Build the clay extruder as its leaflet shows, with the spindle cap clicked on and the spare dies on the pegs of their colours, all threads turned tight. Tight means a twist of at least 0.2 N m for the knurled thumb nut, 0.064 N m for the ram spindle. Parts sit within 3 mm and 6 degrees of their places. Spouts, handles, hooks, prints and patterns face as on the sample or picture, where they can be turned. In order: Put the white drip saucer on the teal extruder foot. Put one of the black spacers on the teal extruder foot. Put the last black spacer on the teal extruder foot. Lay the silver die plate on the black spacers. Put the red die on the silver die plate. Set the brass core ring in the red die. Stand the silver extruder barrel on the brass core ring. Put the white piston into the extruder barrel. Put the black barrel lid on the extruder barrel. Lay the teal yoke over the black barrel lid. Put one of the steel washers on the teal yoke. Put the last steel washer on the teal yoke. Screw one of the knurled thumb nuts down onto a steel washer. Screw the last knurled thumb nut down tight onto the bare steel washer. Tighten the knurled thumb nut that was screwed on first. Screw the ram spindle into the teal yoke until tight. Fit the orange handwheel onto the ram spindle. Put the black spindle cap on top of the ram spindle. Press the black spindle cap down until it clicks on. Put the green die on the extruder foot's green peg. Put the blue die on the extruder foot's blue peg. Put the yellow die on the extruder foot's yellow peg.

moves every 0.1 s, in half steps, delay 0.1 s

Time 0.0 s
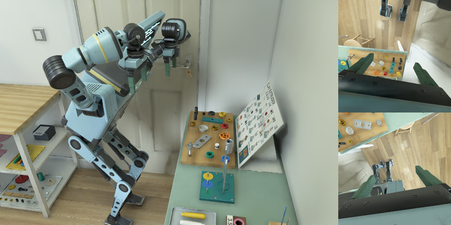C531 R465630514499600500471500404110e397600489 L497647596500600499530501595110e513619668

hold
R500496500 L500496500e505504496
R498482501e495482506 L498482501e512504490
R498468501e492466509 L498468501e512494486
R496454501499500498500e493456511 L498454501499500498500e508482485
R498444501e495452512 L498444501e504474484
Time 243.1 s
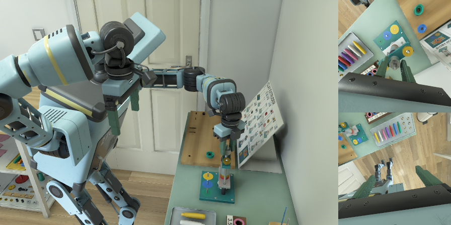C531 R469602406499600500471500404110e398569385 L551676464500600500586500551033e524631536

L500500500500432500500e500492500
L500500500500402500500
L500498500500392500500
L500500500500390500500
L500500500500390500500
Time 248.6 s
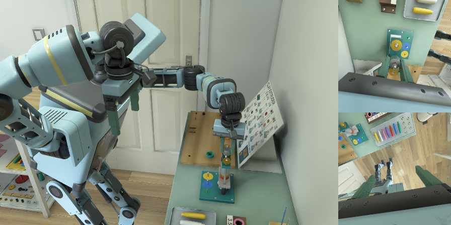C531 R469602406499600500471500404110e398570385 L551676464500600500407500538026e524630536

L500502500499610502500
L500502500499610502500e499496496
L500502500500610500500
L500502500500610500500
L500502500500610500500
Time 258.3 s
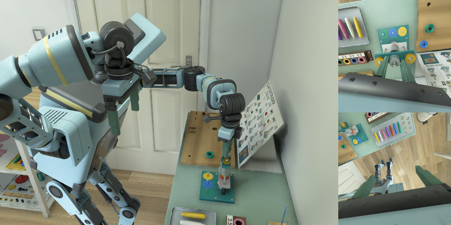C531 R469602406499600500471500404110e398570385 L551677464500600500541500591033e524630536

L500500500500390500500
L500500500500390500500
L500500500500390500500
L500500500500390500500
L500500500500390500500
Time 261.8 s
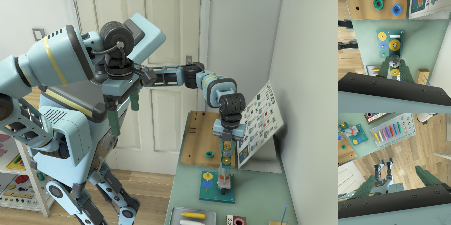C531 R469602406499600500471500404110e398570385 L550677464499600500588501452027e524627537

L500500500500610500500
L500500500500610500500
L500500500500610500500
L500500500499610502500
L500500500499608502500
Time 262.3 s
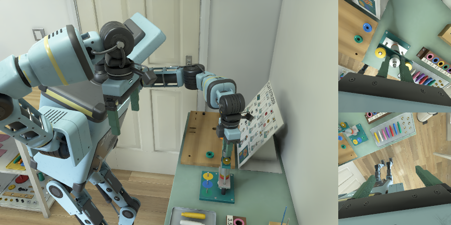C531 R469602406499600500471500404110e398570385 L550677464500600500505500400027e524628536

L500500500500608500500
L501500498500610500500e499496497
L501500498499610502500
L501500498497610501500
L501500498497610501500
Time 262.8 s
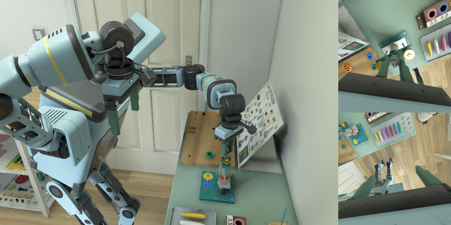C531 R469602406499600500471500404110e398570386 L551677464499600501418500442027e524628536

L501500498497610501500
L501500498499610502500
L501500498499610502500
L501500498499610502500
L501500498499610502500
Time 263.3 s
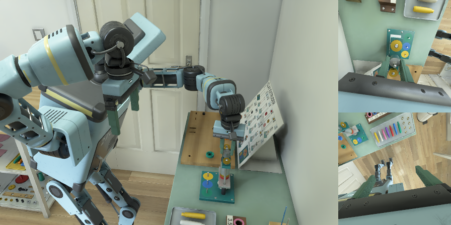C531 R469602406499600500471500404110e398570385 L551677464500600501408500539027e524630536

L500500500499610502500
L500500500499610502500
L500500500499610502500
L500500500499610502500
L500500500499610502500
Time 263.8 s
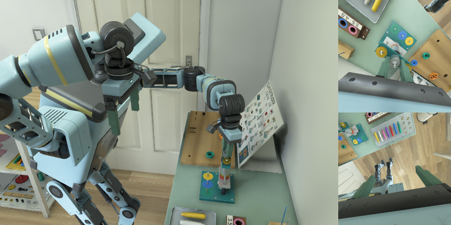C531 R469602406499600500471500404110e398570385 L551678464500600500484500599027e524631537

L500500500499610502500
L500500500500610500500
L500500500500610500500
L498500499500604500500
L500500500500566500500
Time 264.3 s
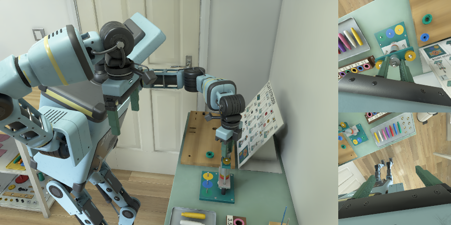C531 R469602406499600500471500404110e398570385 L551678464500600500574500567028e524631536

L500500500500528500500
hold
hold
L500500500500500500510
L500500500500500500508
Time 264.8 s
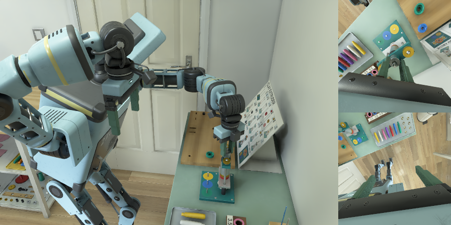C531 R469602406499600500471500404110e398570385 L551678464500600500586500551027e524632536

hold
hold
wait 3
L500500500500500500497
L500500500500478500497
L500500500500438500500
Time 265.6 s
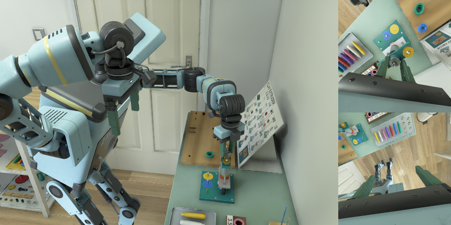C531 R469602406499600500471500404110e398570385 L551678464500600500585500552032e524632536

L500498500500410500500
L500498500500400500500
L500498500500398500500
L505498498501398498500e498490499
L501498498500400500500
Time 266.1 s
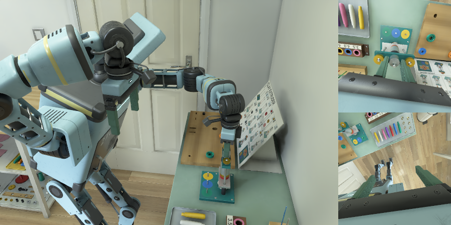C531 R469602406499600500471500404110e398570385 L550677464499600500528500596032e524631536

L500498500500398500500
L502498501501398498503
L503500499500398500500
L501500498500400500500
L500498500500398500500
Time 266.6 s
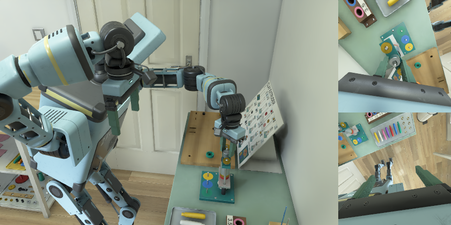C531 R469602406499600500471500404110e398570385 L551677464499600500432499573034e524630536

L497498501500398500500
L499498502500400500500
L500500500500422500500
L500500500500460500500
L500500500
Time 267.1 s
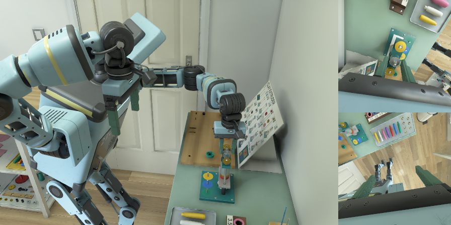C531 R469602406499600500471500404110e398570385 L551677464499600500400499501034e524630536

hold
L500500500500500500466
hold
hold
hold
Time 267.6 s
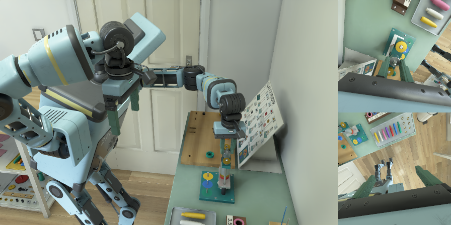C531 R469602406499600500471500404110e398570385 L551677464499600500400499499027e524630536

L500500500500524500500
L500500500500562500500
L500500500500592500500
L500500500500602500500
L500500500500604500500
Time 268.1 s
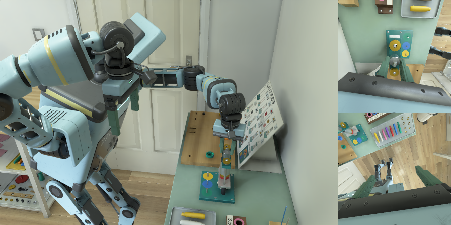C531 R469602406499600500471500404110e398570385 L550677464499600500411499545028e524630536

L500500500500604500500
L500500500500604500500
L500500500500604500500
L501500498499602502500
L500500500499604502500
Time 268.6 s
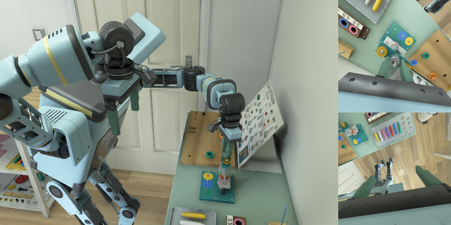C531 R469602406499600500471500404110e398570385 L551677464500600500483500598028e524630536

L500500500500606500500
L500500500500604500500
L498500499500604500500
L500500500500604500500
L500500500500580500500
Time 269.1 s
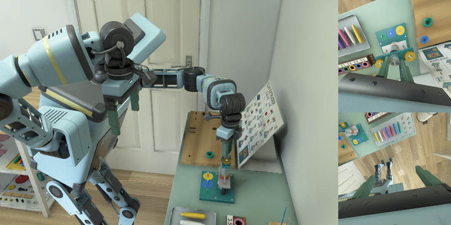C531 R469602406499600500471500404110e398570385 L551677464499600500569500572027e524631536

L500500500500542500500
hold
hold
L500500500500502500510
L500500500500502500508
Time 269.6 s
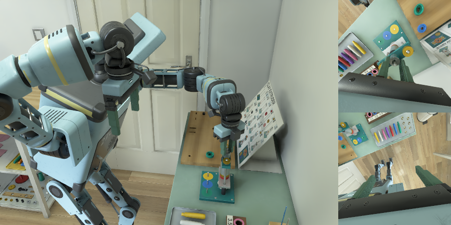C531 R469602406499600500471500404110e398570385 L551677464500600500586500551029e524631536

L500500500500500500500
hold
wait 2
L500480500
L499458502
L500452511500498500500
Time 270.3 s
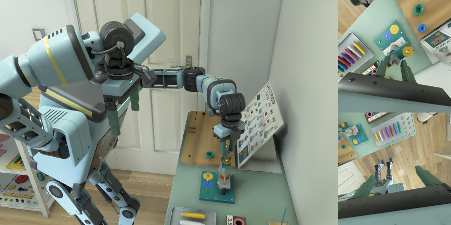C531 R469602406499600500471500404110e398570385 L551675464500600500586500550035e524630536

L504462525500494500500
L512486555500488500500
L517512583500484500500e511504582
L518536598499480502500e510516597
L517544597499480502500
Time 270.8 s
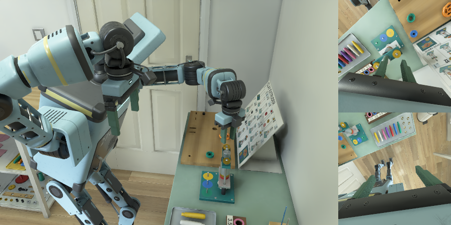C531 R469602406499600500471500404110e398570385 L553669475500600500582500557035e525627546

L517552595500480500500
L519552591501480498533
L517558591500480500500
L517558591500480500500
L517558591500480500500
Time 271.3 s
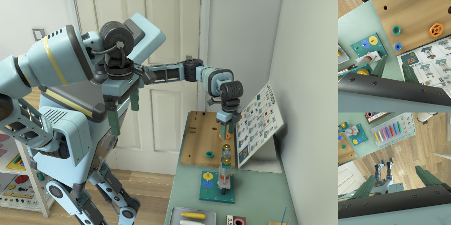C531 R469602406499600500471500404110e398570385 L557682500500600500570500571052e525635570

L517558591500480500500
L517560589500482500500
L515560588500482500500
L515560588500480500500
L517560589500480500500
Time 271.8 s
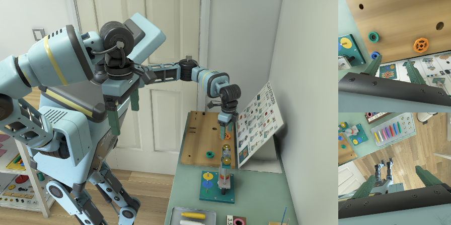C531 R469602406499600500471500404110e398570385 L562698525500600500556500583068e519642589

L516558586500480500500e474512544
L514552579500482500500
L511536559500486500500
L506524538502492501500
L505510517
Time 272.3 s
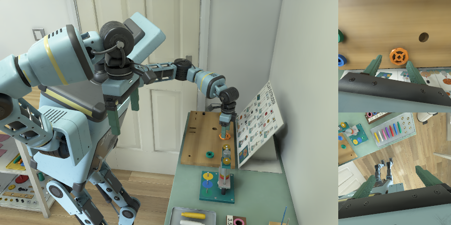C531 R469602406499600500471500404110e398569385 L566712546500600499541501591068e512646600

hold
hold
L498498499
hold
hold
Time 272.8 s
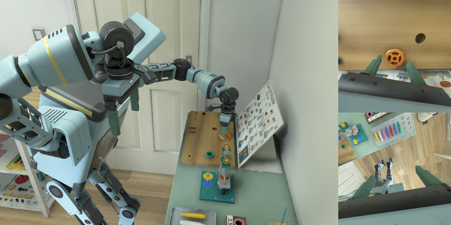C531 R469602406499600500471500404110e398569385 L566714548500600500540500592068e511647601

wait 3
L502516501
L502528501
L500528500
L501518498
L500510500
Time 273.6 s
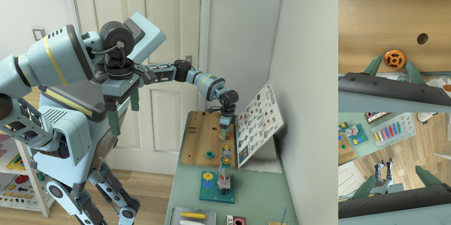C531 R469602406499600500471500404110e398569385 L567718548500600500540500592068e512648600

hold
hold
L500500500499500497460
L500500500499500497460
L500500500500500500460
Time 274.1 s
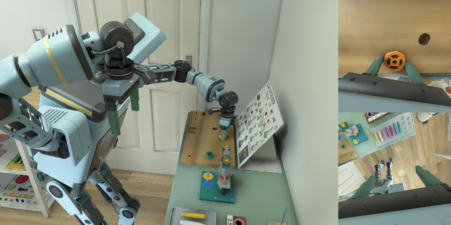C531 R469602406499600500471500404110e398569385 L567719548501600500540500592057e511649600

L500500500499500502490
L500500500500500500490
L500500500500500500490
hold
hold
hold
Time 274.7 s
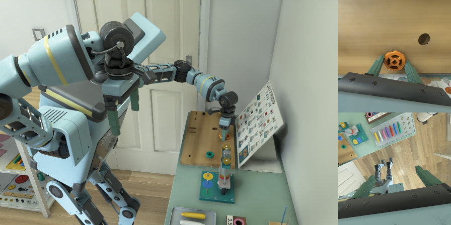C531 R469602406499600500471500404110e398569385 L567719548500600499540500592056e511649600

hold
L498478489500494500500
L496456475500488500500
L491436452500482500500
L487430434500476500500
L486426421500474500500
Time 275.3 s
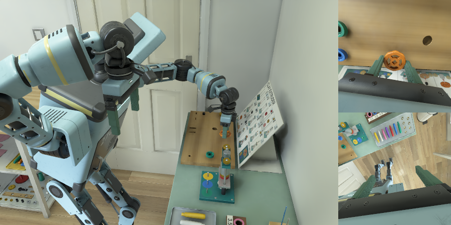C531 R469602406499600500471500404110e398569385 L565709541501600499531500595056e513646599

L485430416502472501500
L485434412500472500500e530470445
L483436411500472500500
L483438411499472502500
L483440409499472502500
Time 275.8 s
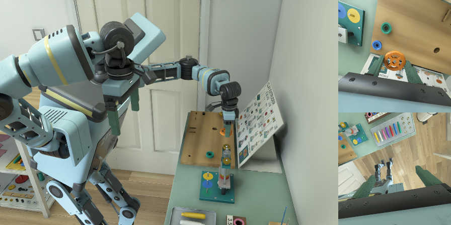C531 R469602406499600500471500404110e398569385 L561691518501600500505500600056e520639586

L482442407500472500500
L483444405500472500500
L483446405498472499500
L483448403498472499500
L482454402500472500500
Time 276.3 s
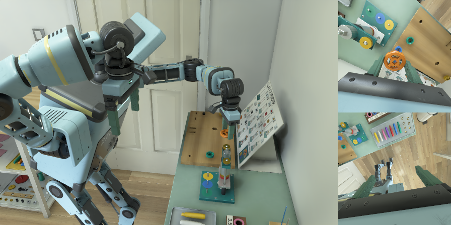C531 R469602406499600500471500404110e398569386 L557677495500600500482500598056e525633565

L482458400500474500500
L482470402500474500500
L484480407500476500500
L489500435500482500500
L494512464499488497500
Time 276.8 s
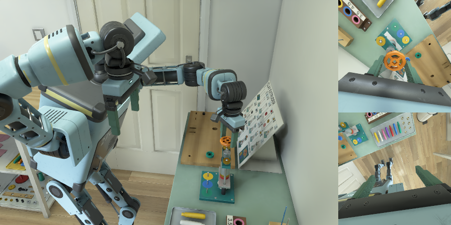C531 R469602406499600500471500404110e398569386 L551667467499600501457499590056e524627540

L498512487
hold
L500502500
hold
hold
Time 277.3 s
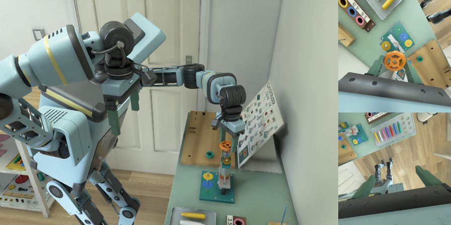C531 R469602406499600500471500404110e398569386 L551669464500600500453500588056e524627536

hold
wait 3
L500510500
L500518500499498502500
L499518502
L500514500500500500500
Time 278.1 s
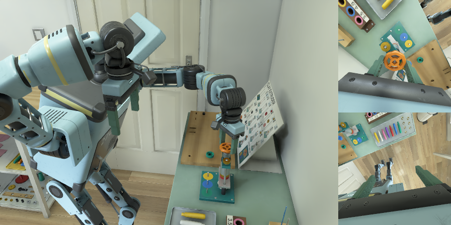C531 R469602406499600500471500404110e398570385 L551672464500600500453500588056e524629536

L500516500
L500520500
L500516500
hold
hold
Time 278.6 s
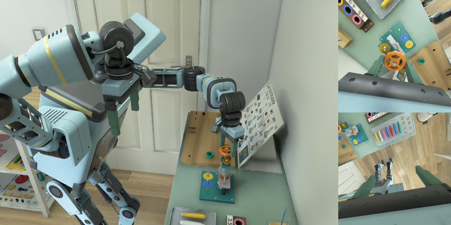C531 R469602406499600500471500404110e398569385 L551675464500600500453500588056e524631536

L500504500500500500510
hold
hold
hold
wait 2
L502480501
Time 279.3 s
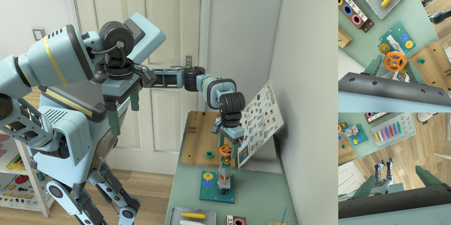C531 R469602406499600500471500404110e398570385 L551676464500600500453500588066e524631537

L502462507
L498462531e504474531
L496474560
L497490586
L496502601
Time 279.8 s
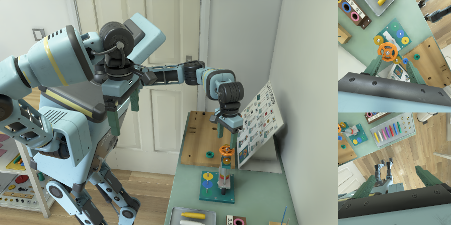C531 R469602406499600500471500404110e398570385 L550668473500600500453500588066e525627543

L496512607
L494516606
L494522606
L494524606
L497526605
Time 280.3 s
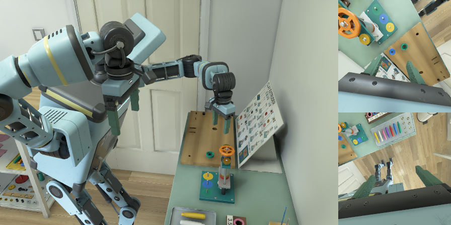C531 R469602406499600500471500404110e398570385 L549673502501600500453501588066e524630571

L495528604
L496528602502500501500
L496528602502500501460e457508585
L496532602
L495532604
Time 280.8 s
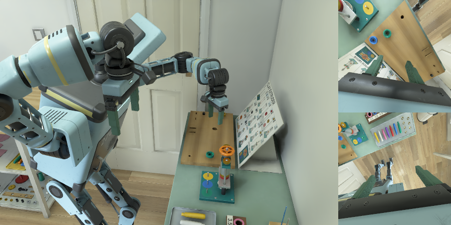C531 R469602406499600500471500404110e398570385 L548680530501600500453500588055e515635596

L496534602
L496534602
L496536602
L496536602
L494536600
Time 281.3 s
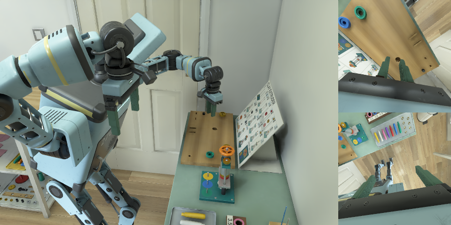C531 R469602406499600500471500404110e398570385 L547689557500600500453500588026e500638615

L494538600
L496540601
L497542599
L495544598
L496546596
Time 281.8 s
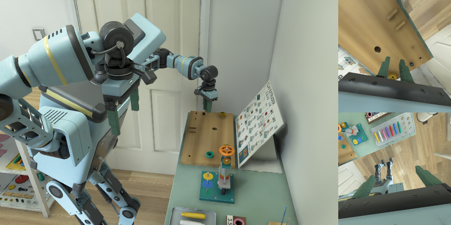C531 R469602406499600500471500404110e398570385 L546700584500600500453500588026e484640627

L496548590
L497548580
L498540559
L499528534
L499514515
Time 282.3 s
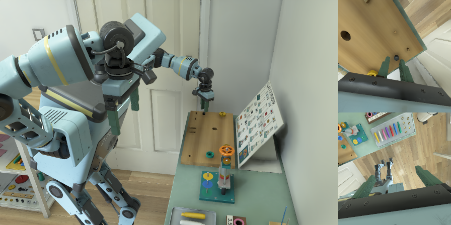C531 R469602406499600500471500404110e398570385 L545712604500600500453500588026e475639631

hold
hold
hold
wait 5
L500516500
L501530498
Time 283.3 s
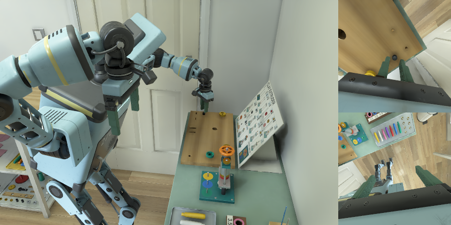C531 R469602406499600500471500404110e398570386 L545713605500600500453500588026e475640631

L498530499
L500520500
L500510500
hold
hold
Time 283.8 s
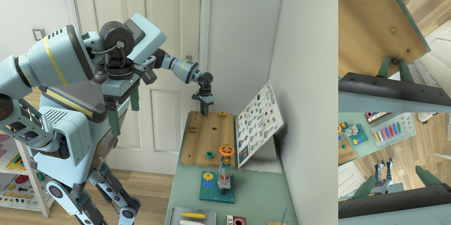C531 R469602406499600500471500404110e398570386 L545719605500600500453500588026e476641631

L500500500500500500473
hold
hold
hold
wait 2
L500482487500496500500
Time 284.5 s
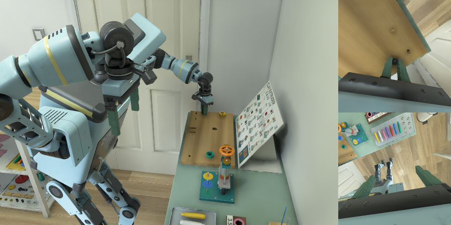C531 R469602406499600500471500404110e398570386 L545719605500600500453500588015e476641631

L502462471500490500500
L503448444500480500500
L503446420500474500500
L504446406500472500500e538496484
L505448402500470500500
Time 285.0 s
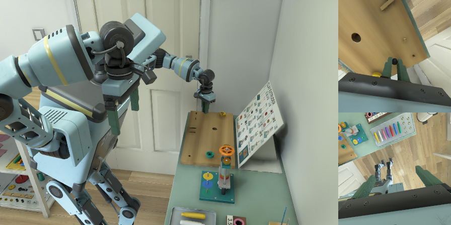C531 R469602406499600500471500404110e398570386 L546709594501600500442500581015e478640630

L506450400500470500500
L504456399499470502500
L504456398498470499500
L505456396498470499500
L504458398500470500500e563488448
